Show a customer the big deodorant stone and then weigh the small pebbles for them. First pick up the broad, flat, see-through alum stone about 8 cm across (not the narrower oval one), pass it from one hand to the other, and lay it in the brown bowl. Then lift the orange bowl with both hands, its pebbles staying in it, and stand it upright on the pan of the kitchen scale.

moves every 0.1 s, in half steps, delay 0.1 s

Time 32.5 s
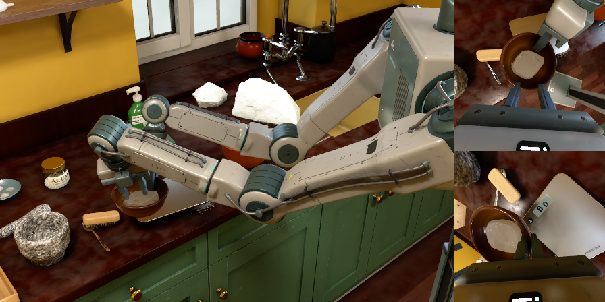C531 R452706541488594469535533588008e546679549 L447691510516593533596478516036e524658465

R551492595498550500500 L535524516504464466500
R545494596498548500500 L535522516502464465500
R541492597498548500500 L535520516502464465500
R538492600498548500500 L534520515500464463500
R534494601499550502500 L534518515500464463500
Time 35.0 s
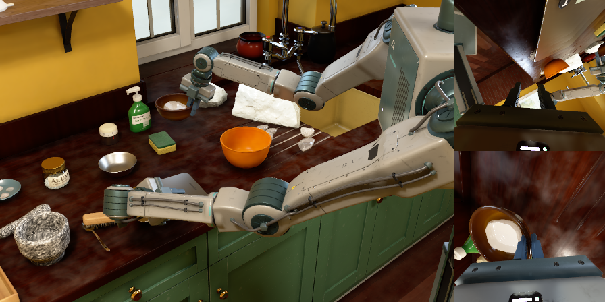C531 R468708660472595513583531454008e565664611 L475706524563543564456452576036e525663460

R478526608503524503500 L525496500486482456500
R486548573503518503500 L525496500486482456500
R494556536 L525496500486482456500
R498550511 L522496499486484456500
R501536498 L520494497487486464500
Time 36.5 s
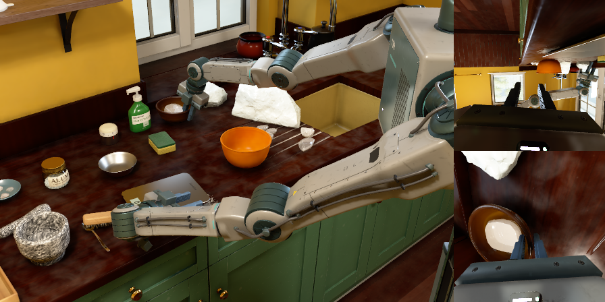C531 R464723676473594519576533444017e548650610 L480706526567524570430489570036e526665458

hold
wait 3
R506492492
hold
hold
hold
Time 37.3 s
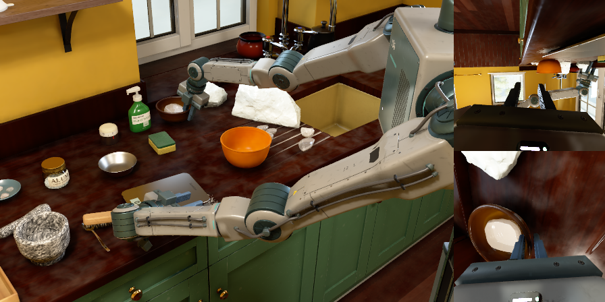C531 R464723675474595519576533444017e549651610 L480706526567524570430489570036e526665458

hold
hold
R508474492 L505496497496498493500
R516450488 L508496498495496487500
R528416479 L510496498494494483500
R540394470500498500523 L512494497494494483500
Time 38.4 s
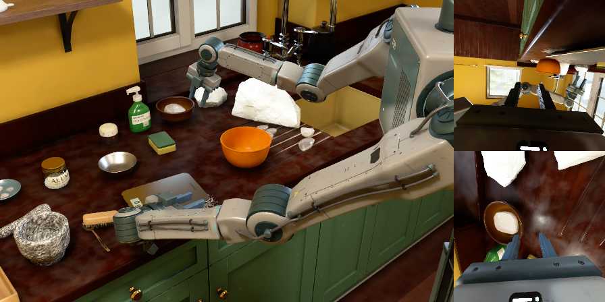C531 R476702665473594521579534449040e572664616 L481706526567519572427500568036e526665458

R604468401508474492500
R606476401508472492500
R606482401508472492500
R606488401508472492500
R604494400508472492500
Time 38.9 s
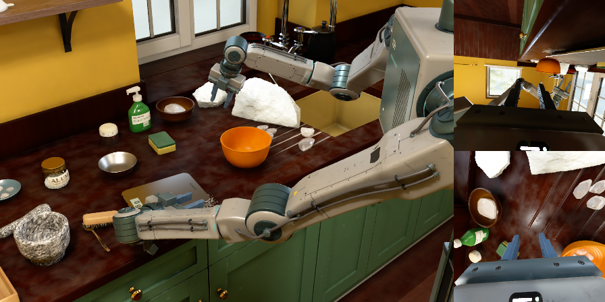C531 R496695646474594522589532468040e598666624 L481706526567519572427500568036e526665458

R604502400508472492500
R604506400508472492500
R606510401508474492500
R604514401508474492500
R603516404506474492500
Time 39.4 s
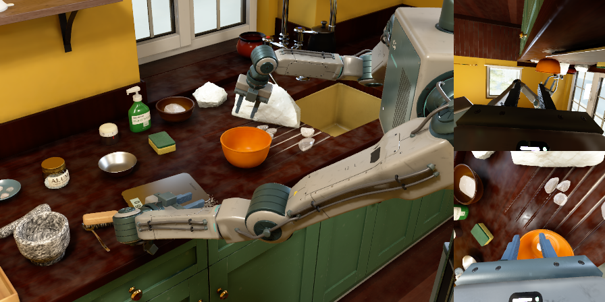C531 R517696626475594524595529488040e619658631 L481706526567519572427500568036e526665458

R598518409506474492500
R583516423506478492500
R564514440505484495500
R539508464
R519502483
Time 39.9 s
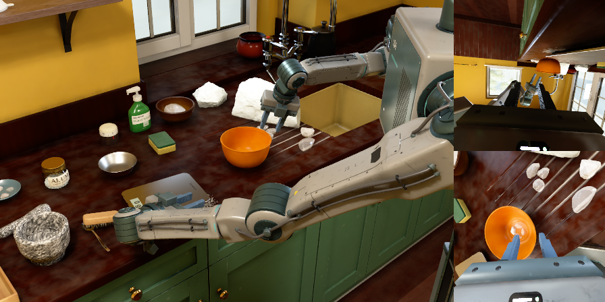C531 R536700609475594524597524505040e632653632 L482706526567519572427500568036e525665458

hold
hold
hold
hold
R502498500
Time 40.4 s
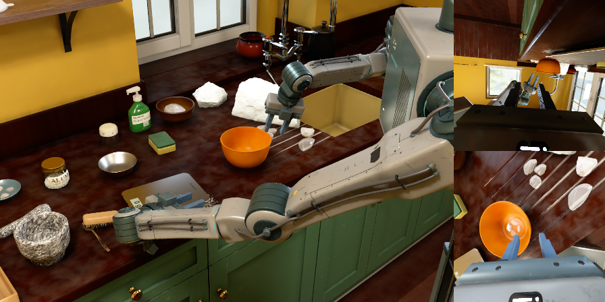C531 R538700607475594524597524506040e633653632 L481706526567519572427500568036e525665458

R500498500
hold
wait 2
R501498498
hold
R502500500
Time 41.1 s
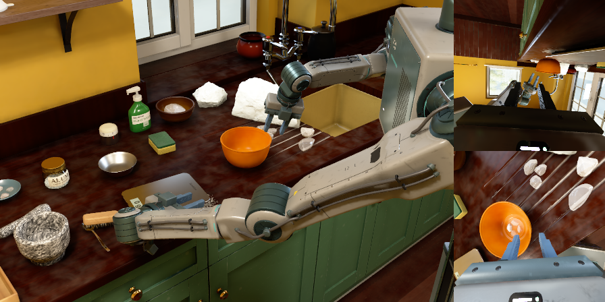C531 R537701607475594524597524506040e633653632 L481706526567519572427500568036e525665458

R499516504
R494536510
R487556515
R486568518
R486564518
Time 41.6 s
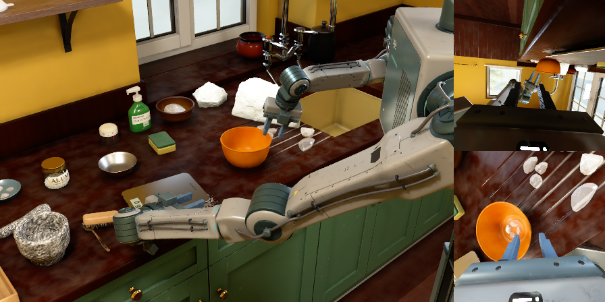C531 R536706609475594524597524506040e634658628 L481706526567519572427500568036e525665458

R489552513
R494532508
hold
hold
R501498498500500500460
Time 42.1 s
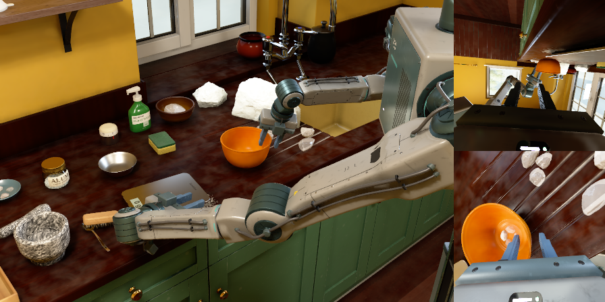C531 R534716612476594524597524506040e635668621 L481706526567519572427500568036e525665458

R501496498
hold
hold
hold
hold
hold
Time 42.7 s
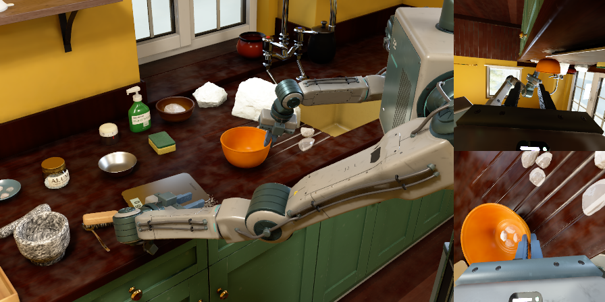C531 R534716612476594524597523506005e635668621 L481706526567519572427500568036e525665458

hold
R501496498500498500500
R499498486500494500500
R494498473500486500500
R488500447500476500500
R481500428500466500500
R475500411500460500500
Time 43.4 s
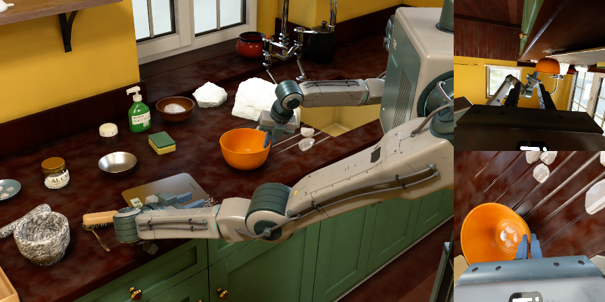C531 R533716608474594523596523513005e635671617 L482706526567519572427500568036e525665458

R469500403500454500500 L504498499
R466500399500452500500 L510506508
R466500397500452500500 L521516518
R464500398500452500500 L534530533
R464500400500454500500 L545540543
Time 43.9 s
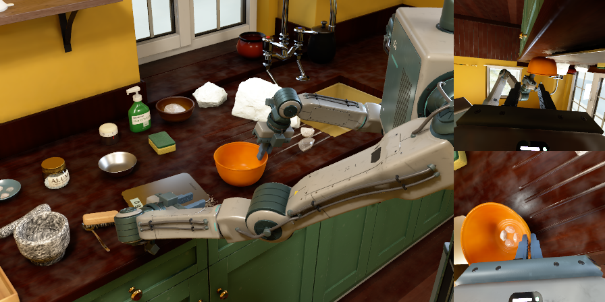C531 R527716590469594514588523542005e630688597 L482707527567519572427500568036e526665458

R463500402500456500500 L544540545
R463500406498458500500 L537532536
R469500421498464500500 L529518528
R478500440500472500500 L526506523
R487500462500484500500 L523500519
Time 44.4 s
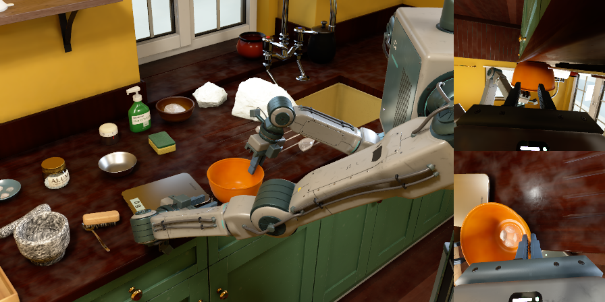C531 R519716571466594504571523566005e621700572 L490715535567519572427500568036e529666463

L520498516
L515498513
L513496511
L510496506
hold
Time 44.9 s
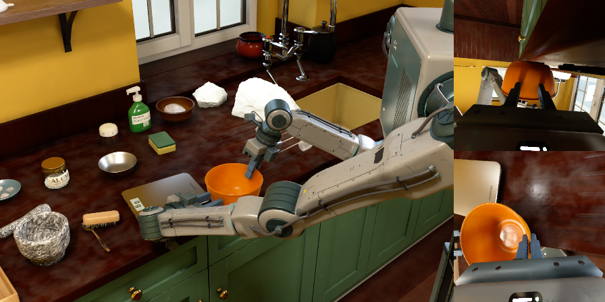C531 R517716566466594501566523571005e619702566 L493715539567519572427500568036e532669465

hold
hold
R503480495500504500500 L505478505500504500500
R505460495500508500500 L502458508500508500500
R497432495500512500500 L492430510500510500500
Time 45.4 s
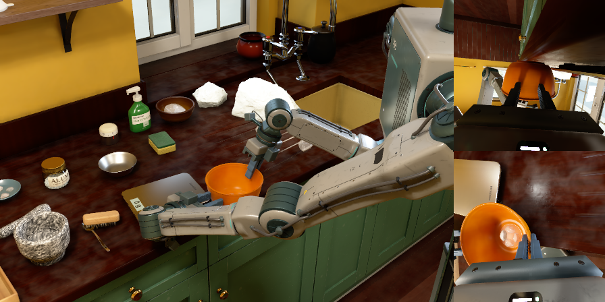C531 R518715566466594501567523571005e619702567 L493714539568519571428500569036e533669465

R485418495500510500500 L482416510500510500500
R457418500500500500500 L464416506500500500500
R432430506500488502500 L449428504502488500500
R405454514500476502500 L436452501502474500500
R390472520500466502500 L430470498502464500500
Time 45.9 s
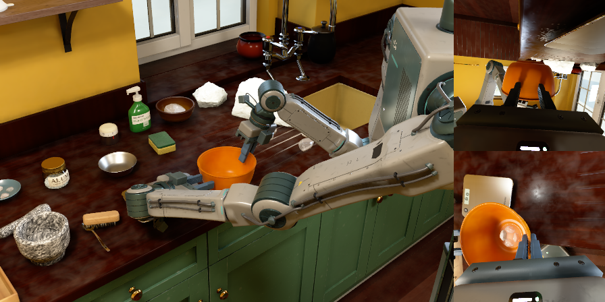C531 R511701567466594501567523570005e606701568 L486700540568520570428500570036e529664467

R380486522500460500500 L428484499502458500500
R376490523500458500500 L428490499502456500500
R374494522500458502500 L428492500502454500500
R373494520500458502500 L428494500500454500500
R372498516500456502500 L431496502500454500500
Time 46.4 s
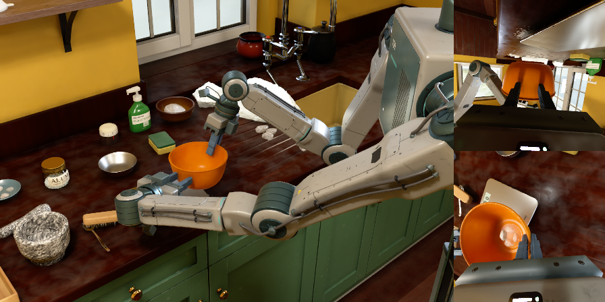C531 R484699573468594490542524588005e579694575 L469698539543520588410500544036e529668461

R376504515500456502500 L433502503500454500500
R392518511500460502500 L443516503502458500500
R414532508500466502500 L458532504502464500500
R443546503500474502500 L480546503502472500500
R469552499500482502500 L496552501500480500500
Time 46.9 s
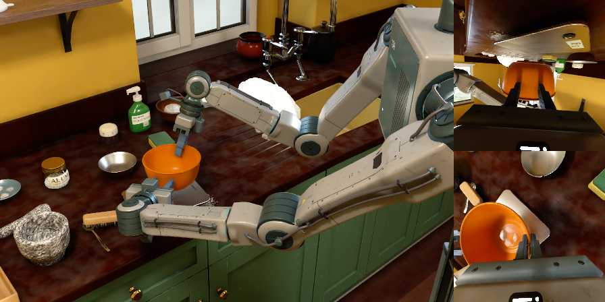C531 R464703575471594482518524595005e564687575 L458702539520520596402500520036e532671459

R489548496500490502500 L504548501500486500500
R499538496 L506536501
R501522496 L504520501
hold
L502498501
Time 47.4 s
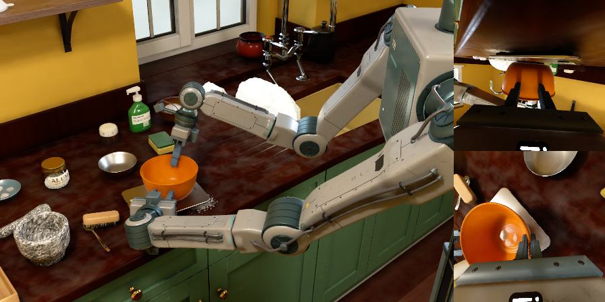C531 R461712576472594481512524596005e562687573 L458711539512520597401500512036e534674458

hold
hold
L501494496
R501498496500500500525 L501494485502500500524
L500488473
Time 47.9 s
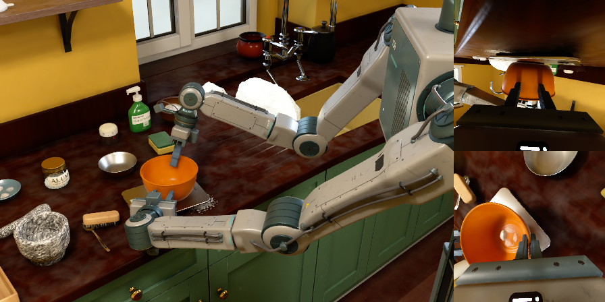C531 R461712576472594481512524596005e562687573 L458711539512520597401500512036e534674458

R503496497 L498482457
R508480500 L496472437
R514458507500500502540 L493464419
R521424520500500502540 L491456410
R524404533500500500540 L493456407
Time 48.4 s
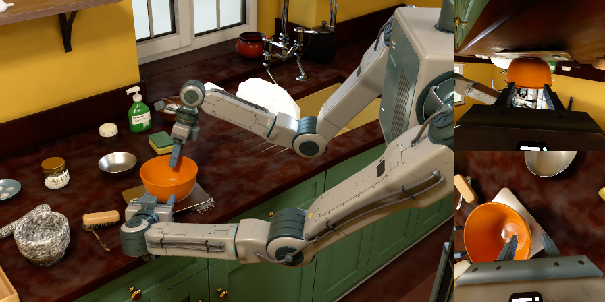C531 R462708576472594481512523597061e563687574 L456706528512519597401500512060e536677453

R516400560500500500540 L494462423
R504414579 L496470441
R496436581 L499482467500500500500
R493456567
R497472540 L501496496
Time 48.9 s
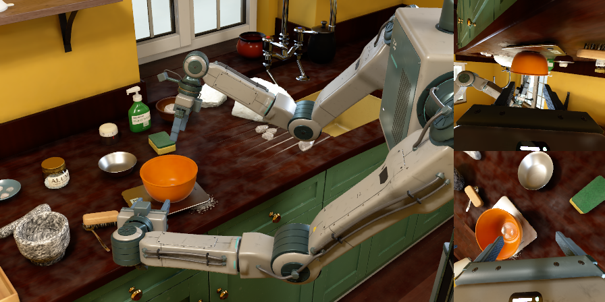C531 R463691590472594480512524596110e560679588 L455700515512519597401500512060e537681445

hold
hold
hold
hold
hold
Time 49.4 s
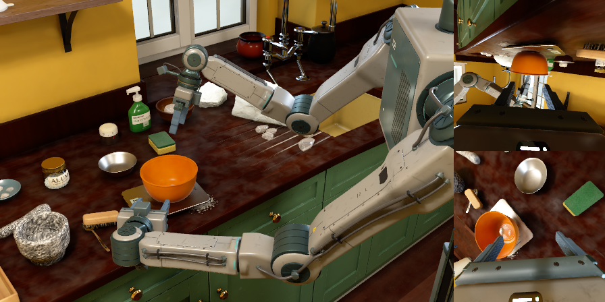C531 R463689593472594481512524596110e559677590 L455701515512519597401500512060e537681445

hold
hold
L500498498
hold
hold
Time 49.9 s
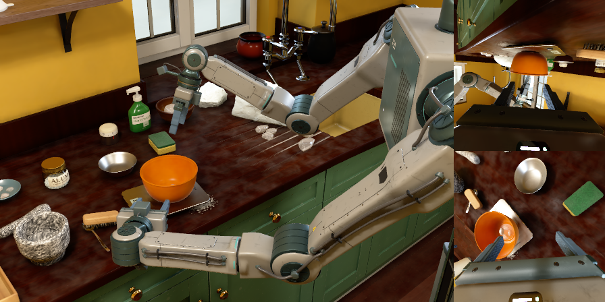C531 R463689593472594481512524596110e559677590 L455701515512519597401500512060e537681445

hold
hold
hold
hold
hold
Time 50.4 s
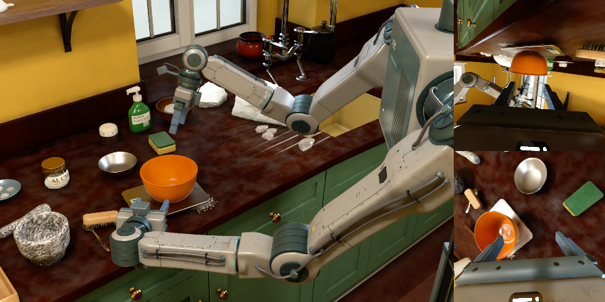C531 R463689593472594481512524596110e559677590 L454701515512519597401500512060e537680445

hold
hold
hold
hold
hold
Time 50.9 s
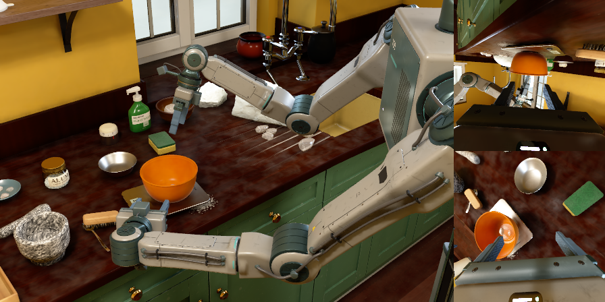C531 R463689593472594481512524596110e559677590 L455701515512519597401500512060e537680445

done
